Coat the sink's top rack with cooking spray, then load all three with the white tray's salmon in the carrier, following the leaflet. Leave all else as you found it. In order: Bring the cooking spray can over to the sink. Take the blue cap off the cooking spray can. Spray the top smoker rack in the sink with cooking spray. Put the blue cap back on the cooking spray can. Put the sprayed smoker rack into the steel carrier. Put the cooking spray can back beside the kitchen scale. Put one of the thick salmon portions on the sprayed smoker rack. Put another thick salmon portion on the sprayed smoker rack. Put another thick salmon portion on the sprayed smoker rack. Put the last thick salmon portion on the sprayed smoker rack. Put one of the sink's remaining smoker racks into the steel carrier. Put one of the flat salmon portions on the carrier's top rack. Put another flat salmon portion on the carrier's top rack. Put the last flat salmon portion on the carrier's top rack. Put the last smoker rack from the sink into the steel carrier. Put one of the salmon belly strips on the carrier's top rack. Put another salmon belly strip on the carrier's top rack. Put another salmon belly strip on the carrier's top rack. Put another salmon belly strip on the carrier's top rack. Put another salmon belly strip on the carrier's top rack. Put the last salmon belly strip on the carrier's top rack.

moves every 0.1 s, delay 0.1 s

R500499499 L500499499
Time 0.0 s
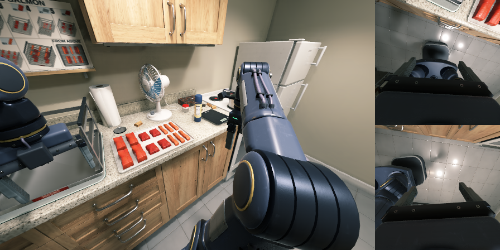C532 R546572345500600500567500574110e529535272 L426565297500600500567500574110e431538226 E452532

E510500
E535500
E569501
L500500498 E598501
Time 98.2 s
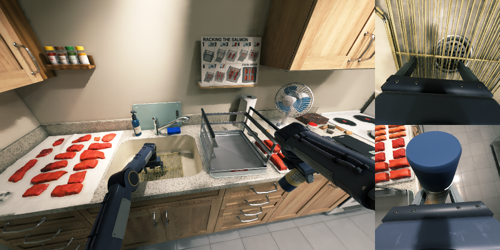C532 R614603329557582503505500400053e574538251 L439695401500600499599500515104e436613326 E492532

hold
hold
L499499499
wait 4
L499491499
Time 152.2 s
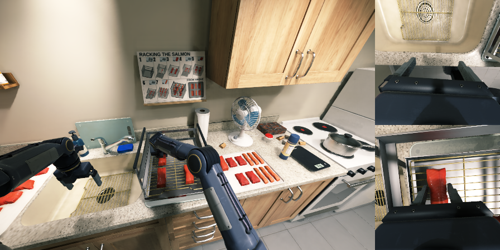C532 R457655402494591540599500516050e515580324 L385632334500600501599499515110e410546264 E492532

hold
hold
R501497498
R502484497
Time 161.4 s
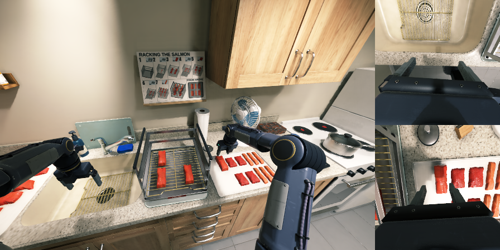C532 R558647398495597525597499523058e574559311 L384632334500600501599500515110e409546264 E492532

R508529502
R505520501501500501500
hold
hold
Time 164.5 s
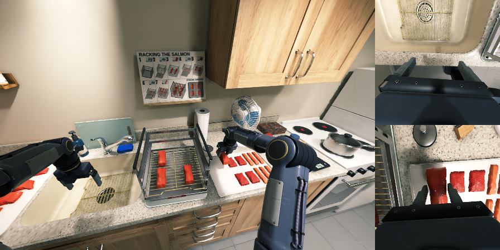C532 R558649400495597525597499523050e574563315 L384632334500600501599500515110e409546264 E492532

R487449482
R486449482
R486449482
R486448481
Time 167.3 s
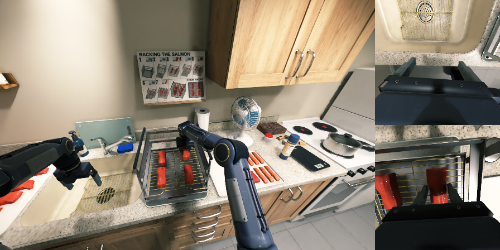C532 R496651409497597525599499515050e538574328 L385632334500600501599500515110e410546264 E492532

R502513499
R501505499
hold
R501499499
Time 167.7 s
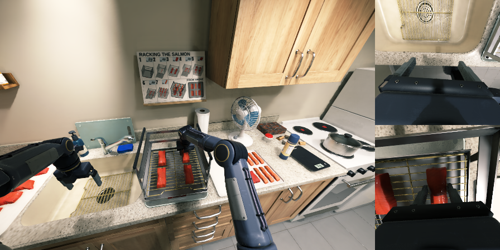C532 R496656409497597525599499515050e538577330 L385632334500600501599500515110e410546264 E492532

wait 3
R502499499
hold
R502499499
hold
hold
R501500499500501500518
hold
hold
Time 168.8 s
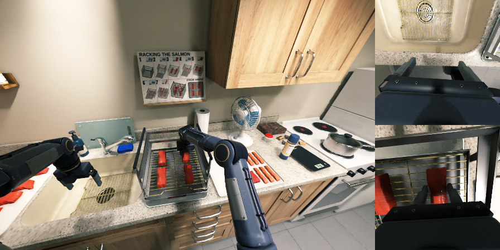C532 R496656409497597525599499515051e539577330 L385632334500600501599499515110e410546264 E492532

hold
R501496498
R501482497
R501467496
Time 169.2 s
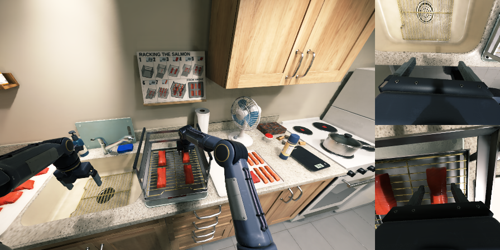C532 R496655408497597525599499515068e539577330 L385632334500600501599500515110e410546264 E492532

R498456491
R494452484
R490446477
R488443472
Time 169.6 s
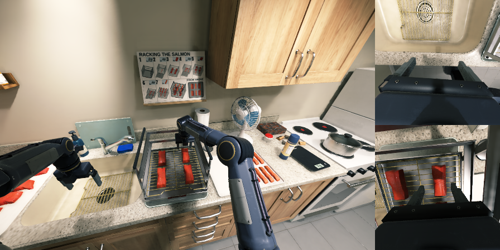C532 R494635404497597525599499515068e539569325 L385632334500600501599500515110e410546264 E492532

R489443471
R493443470
R505446468
R522453468
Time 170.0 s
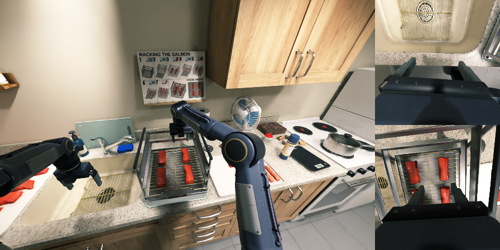C532 R490611391497597526599499515068e539557315 L385632334500600501599499515110e410546264 E492532

R541467470
R555482475
R562490478
R565494479
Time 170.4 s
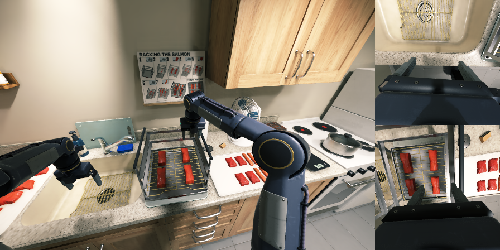C532 R509598379497597526599500515068e553546301 L385632334501600501599499515110e410546264 E492532

R563496480
R563497481
R564502481
R562507481
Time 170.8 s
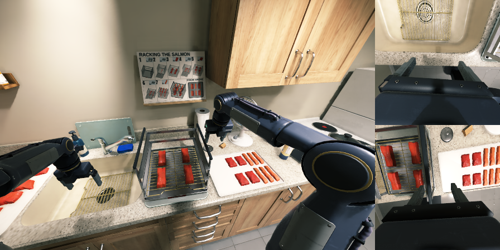C532 R537597371496597526599500515068e568541286 L385632334500600501599499515110e409546264 E492532

R559513482
R557520483500501500500
R553525485
R551529486
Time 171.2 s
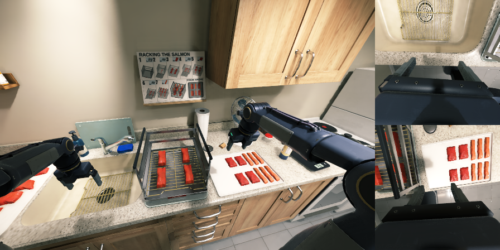C532 R562604364496597526599500514068e575540273 L384632334500600501599499515110e409546264 E492532

R550531486
R551532485
R550531485
R550531485
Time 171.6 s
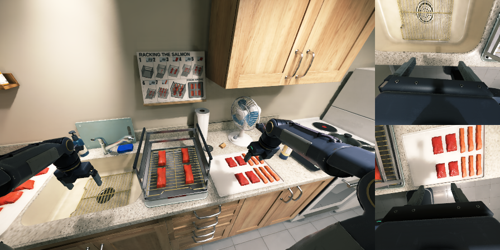C532 R584618358496597525599500514068e577539269 L384632334500600501599500515110e409546264 E492532

R550531486
R551532486
R549531486
R548530486
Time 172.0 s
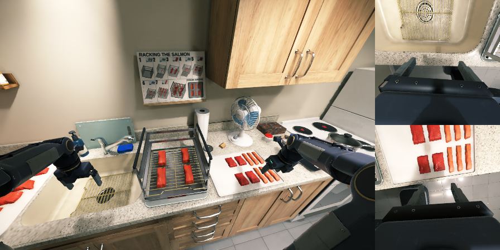C532 R606632353496597525599500514068e579541272 L384632334500600501599500515110e409546264 E492532

R541526488
R532520491
R518511494
R506503497
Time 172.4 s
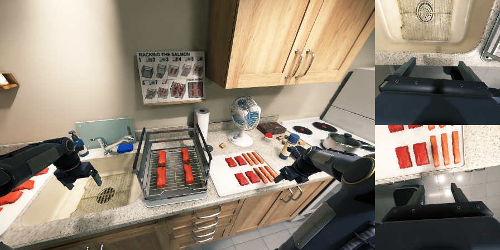C532 R622643348496597525599500514068e584545279 L384632334500600501599500515110e409546264 E492532

hold
hold
hold
hold
R499499499
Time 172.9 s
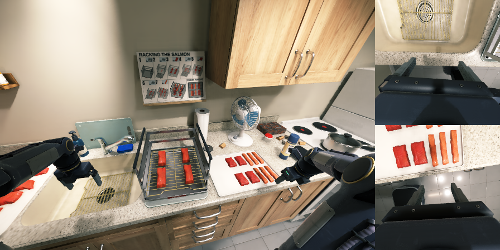C532 R623643348497597525599500514068e585546279 L384632334500600501599500515110e409546264 E492532

R498499499
hold
hold
hold
B499503499
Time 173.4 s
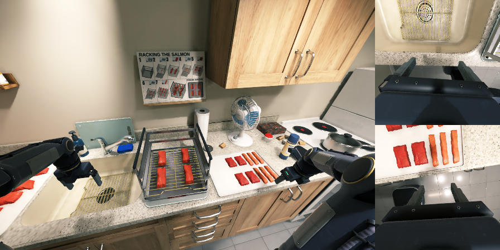C532 R623643348497597525599500514068e585545279 L384632334500600501599500515110e409546264 E492532

B496511498
B491523496
R497497498 B487534494
B483544492
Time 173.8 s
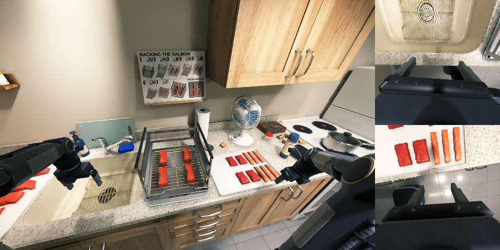C532 R622644348496597525599500514068e583545278 L384632334500600500599500515110e408546263 E492532

B481552490
B479557489
B478558489
B478558489
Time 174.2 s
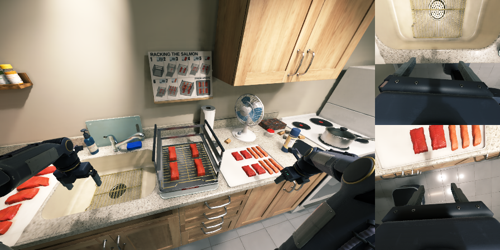C532 R622643348497597525599500514068e585545279 L384632334500600501599500515110e409546264 E492532

B479556490
B481550491
B484542492
B488532494
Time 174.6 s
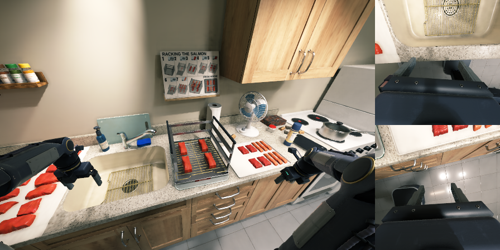C532 R623643348497597526599500514068e586546280 L385632334501600501599499515110e410546265 E492532

B492521496
hold
hold
hold
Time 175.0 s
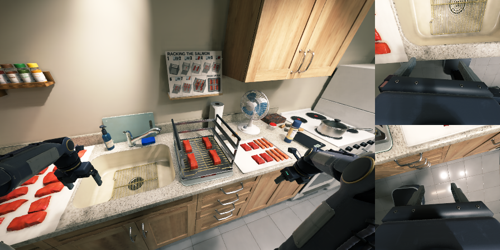C532 R623643349497597526599500514068e586546280 L385632334501600501599499515110e410546265 E492532

hold
hold
hold
hold
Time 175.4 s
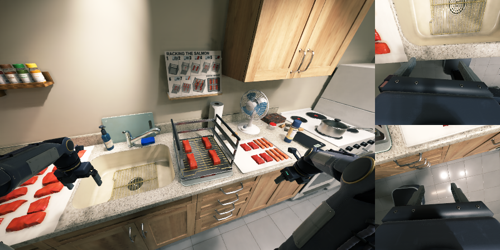C532 R623643348497597525599500514068e585546279 L384632334500600501599500515110e409546264 E492532

hold
L502508511500499500500
L504518524500498500500
L505527535500497500500
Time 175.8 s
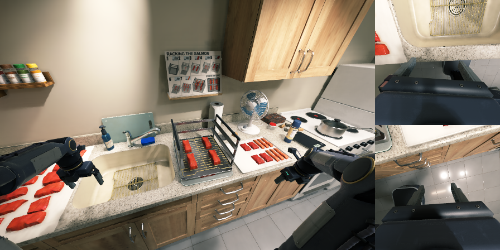C532 R622643348497597525599500514068e585546280 L385635338500600501599500516110e409547267 E492532

L506529539500497500500
L506531541500497500500
L506531542501496500500
L507532542501496500500
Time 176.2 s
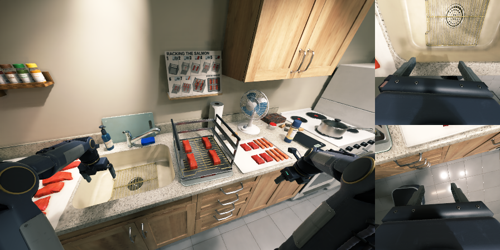C532 R623643348497597525599500514068e585546279 L387648355501600500598499520110e407556283 E492532

L507531542500496501500
L507531543500496501500
L506531541501497500500
L504532533501497500500
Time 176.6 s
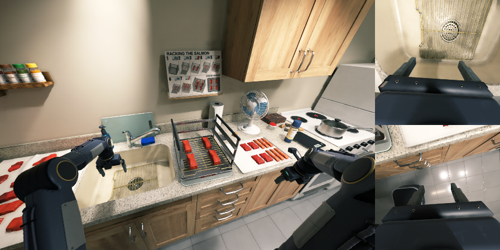C532 R623643348497597525599500514068e585545279 L390662374500600499597500526110e408572301 E492532

L503530524
L502529514
L500529506
L499527501
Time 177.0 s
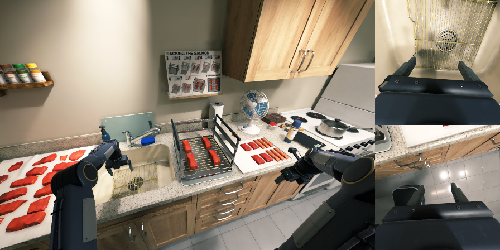C532 R623643348497597525599500514068e585545279 L392676383500600500596500528110e410588312 E492532

L499525499
L500515498
hold
L500499499
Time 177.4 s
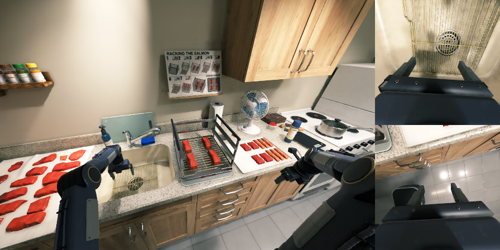C532 R623643348497597525599500514068e585545279 L392684384500600500596500528110e410594314 E492532

hold
hold
L500515500500499500500
L500531501
L499541501
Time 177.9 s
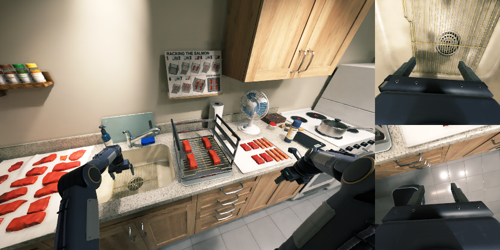C532 R623643348497597525599500514068e585545279 L392687384500600500596500529110e410595315 E492532

L499542502
L499541501
L500537501
L500528500
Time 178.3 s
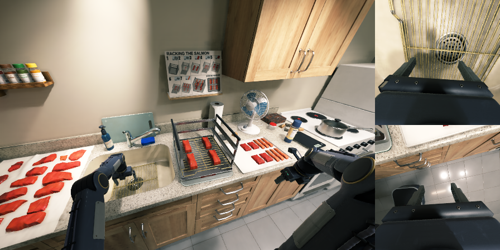C532 R623643348497597525599500514068e585545279 L392705385500600500596500529110e411610318 E492532

L500521499
L499515499
L500510499
hold
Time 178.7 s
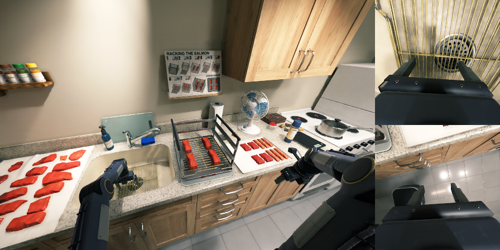C532 R623643348497597525599500514068e585545279 L392716385500600500596500529110e412620319 E492532

hold
hold
L500500499500500500460
L500499499500500500460
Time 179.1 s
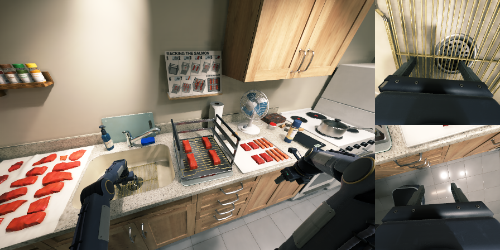C532 R623643348497597525599500514068e585545279 L392717385500600500596500529110e412621319 E492532

L500499499500500500460
hold
L500499499500500500490
L500499499500500500490
L500499499500500500490
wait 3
L500491499
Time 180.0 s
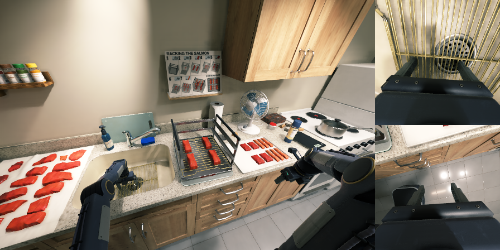C532 R623643348497597525599500514068e585545279 L392717385500600500596500529104e412621319 E492532

L500481499
L500465499
L500453499
L500447499
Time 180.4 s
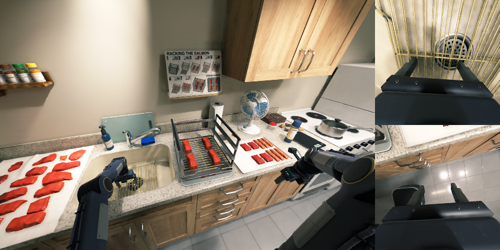C532 R623643348497597525599500514068e585545279 L392709385499600499596501529104e411614318 E492532

L500445499
L499444499
L500445499
L501445498
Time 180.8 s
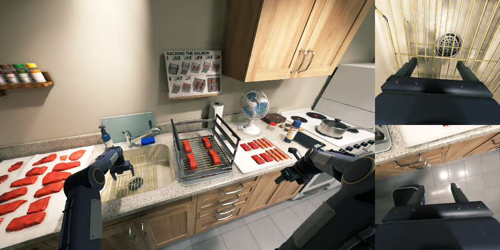C532 R623643348497597525599500514068e585545279 L391686385499600500596501529104e411597315 E492532

L501446496501498499500
L504453484501491499500
L507462471500484499500
L509472463500481500500e498457471
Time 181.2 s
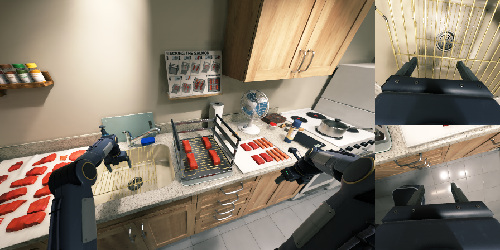C532 R623643348497597525599500514068e585545279 L392664382500600500594500535104e412581309 E492532

L510481460500479499500e499461470
L511484458500478499500e503463469
L512483457500478499500
L516483456500479499500
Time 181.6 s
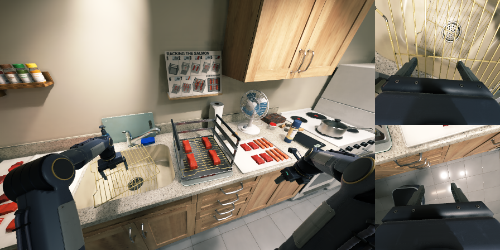C532 R623643348497597525599500514068e585545279 L397655366500600500578500563104e413563296 E492532

L520483455500479499500
L525485456500481500500
L530486457500484500500
L535489460500489499500
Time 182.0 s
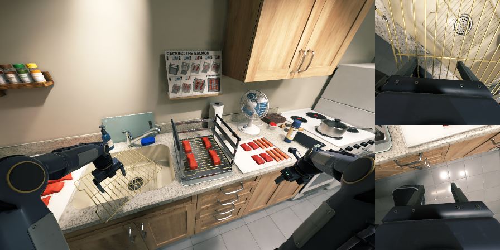C532 R623643348497597525599500514068e585546279 L406648347500600500553500585104e417549280 E492532

L539491462500491499500
L541492466500493499500
L543492467500494500500
L542493468500495500500
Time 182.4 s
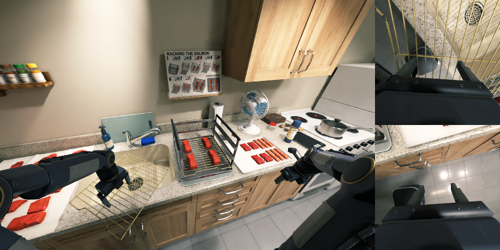C532 R623643348497597525599500514068e585546279 L422645330500600500539500592104e421541266 E492532

L544493467500495499500
L545493468500495499500
L545494470500494500500
L544495476501492500500
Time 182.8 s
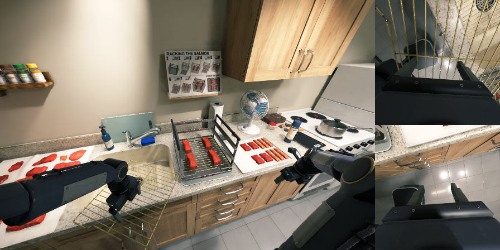C532 R622643348497597525599500514068e585546279 L441642317500600500531501595104e423538256 E492532

L544496480501491499500
L544497485500490499500
L545498488500489499500
L544498490501489499500
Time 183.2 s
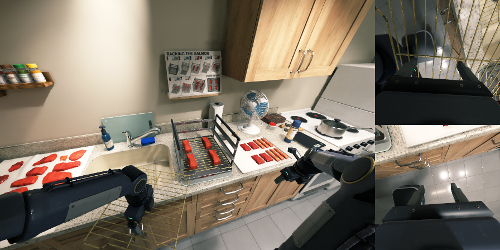C532 R622643348497597525599500514068e585546280 L461641308500600500517501599104e426537254 E492532

L543498490501489499500
L543498490500488500500
L543499490500488500500
L540499490501490499500
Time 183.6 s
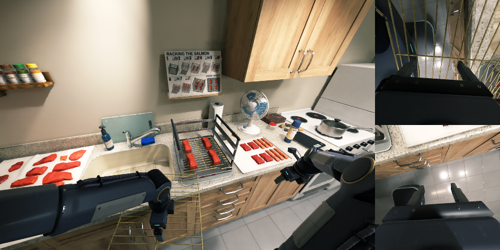C532 R622643348497597525599500514068e585546279 L480641304500600499498501600104e434536260 E492532

L533498492501492499500
L518498495501495500500
hold
L499499499
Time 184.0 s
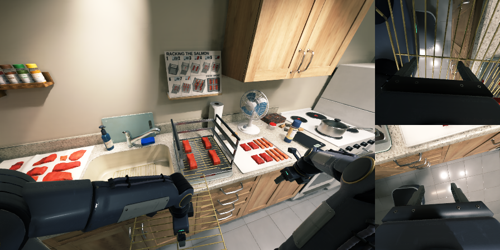C532 R622643348497597525599500514068e584546279 L494641301500600500485500599104e443536263 E492532

hold
hold
hold
B500497501
B500488502
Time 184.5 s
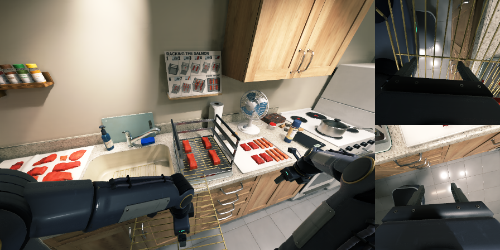C532 R622643348497597525599500514068e584546279 L494641301500600500485500599104e443536263 E492532

B501476504
B501463507
B502453509
B502445510
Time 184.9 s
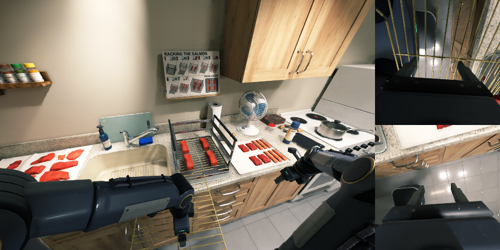C532 R623643348497597525599500514068e586546280 L495641301501600500485500599104e444536263 E492532

B502440511
B502437512
B502439511
B502443510
